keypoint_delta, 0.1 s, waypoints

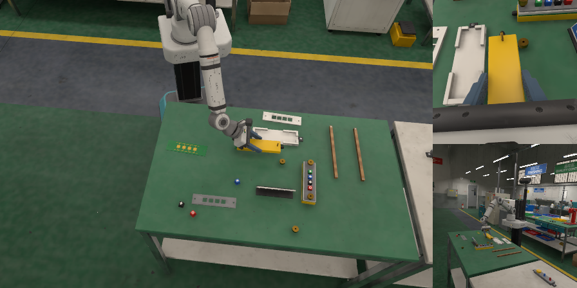R 185 1144 754, 76 65 -7, -9 0 -100, 53. Base. Camera 1206, 0 83 55, 100 0 0

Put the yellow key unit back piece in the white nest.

R573504569499500491501500511
